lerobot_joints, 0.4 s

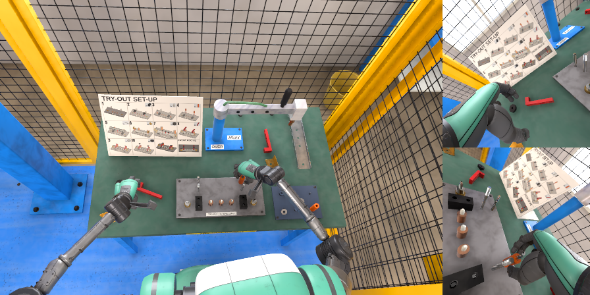R joints 32 33 -41 93 51 -60 -11, 508 -102 69, 0 1 -100, 71 70 1, 26, tips 15 26 124, 24 67 125, 6 67 126, -10 41 65, -21 39 59. L joints 17 93 -34 127 51 -47 53, 413 328 172, 1 -1 -100, -100 0 -1, 68, tips 15 -6 124, 24 -88 125, 6 -89 125, -10 -40 66, -22 -39 60. Torso joints 382. Base. Camera 39 120 1336, 44 -10 -89, -6 -100 8
{"right_j1.pos": 31.8, "right_j2.pos": 32.9, "right_j3.pos": -41.2, "right_j4.pos": 92.9, "right_j5.pos": 50.7, "right_j6.pos": -59.6, "right_j7.pos": -10.5, "right_grip.pos": 27, "right_thumb_x.pos": 14.9, "right_thumb_y.pos": 26.2, "right_thumb_z.pos": 124.3, "right_index_x.pos": 23.7, "right_index_y.pos": 66.9, "right_index_z.pos": 125.3, "right_middle_x.pos": 6.2, "right_middle_y.pos": 66.9, "right_middle_z.pos": 125.5, "right_ring_x.pos": -9.8, "right_ring_y.pos": 40.6, "right_ring_z.pos": 64.6, "right_little_x.pos": -21.2, "right_little_y.pos": 38.9, "right_little_z.pos": 59.4, "left_j1.pos": 17.2, "left_j2.pos": 92.6, "left_j3.pos": -34.2, "left_j4.pos": 127.4, "left_j5.pos": 50.9, "left_j6.pos": -46.9, "left_j7.pos": 52.8, "left_grip.pos": 71, "left_thumb_x.pos": 14.9, "left_thumb_y.pos": -5.6, "left_thumb_z.pos": 124.4, "left_index_x.pos": 23.7, "left_index_y.pos": -88.4, "left_index_z.pos": 125.1, "left_middle_x.pos": 5.9, "left_middle_y.pos": -88.5, "left_middle_z.pos": 125.3, "left_ring_x.pos": -10.0, "left_ring_y.pos": -40.1, "left_ring_z.pos": 66.1, "left_little_x.pos": -21.7, "left_little_y.pos": -39.2, "left_little_z.pos": 59.8, "t1.pos": 381.5, "forward.pos": 0.0, "left.pos": 0.0, "turn_left.pos": 0.0}

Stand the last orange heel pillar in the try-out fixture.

{"right_j1.pos": 33.1, "right_j2.pos": 36.8, "right_j3.pos": -38.3, "right_j4.pos": 99.4, "right_j5.pos": 53.7, "right_j6.pos": -65.0, "right_j7.pos": -8.4, "right_grip.pos": 37, "right_thumb_x.pos": 14.8, "right_thumb_y.pos": 21.2, "right_thumb_z.pos": 124.3, "right_index_x.pos": 23.7, "right_index_y.pos": 71.9, "right_index_z.pos": 125.3, "right_middle_x.pos": 6.3, "right_middle_y.pos": 72.4, "right_middle_z.pos": 125.6, "right_ring_x.pos": -9.8, "right_ring_y.pos": 40.7, "right_ring_z.pos": 65.1, "right_little_x.pos": -20.9, "right_little_y.pos": 38.9, "right_little_z.pos": 59.5, "left_j1.pos": 17.3, "left_j2.pos": 92.5, "left_j3.pos": -34.2, "left_j4.pos": 127.5, "left_j5.pos": 50.8, "left_j6.pos": -47.0, "left_j7.pos": 52.9, "left_grip.pos": 71, "left_thumb_x.pos": 14.9, "left_thumb_y.pos": -5.5, "left_thumb_z.pos": 124.4, "left_index_x.pos": 23.6, "left_index_y.pos": -88.6, "left_index_z.pos": 125.0, "left_middle_x.pos": 5.9, "left_middle_y.pos": -88.3, "left_middle_z.pos": 125.2, "left_ring_x.pos": -10.0, "left_ring_y.pos": -40.2, "left_ring_z.pos": 66.2, "left_little_x.pos": -21.5, "left_little_y.pos": -39.2, "left_little_z.pos": 59.8, "t1.pos": 381.5, "forward.pos": 0.0, "left.pos": 0.0, "turn_left.pos": 0.0}
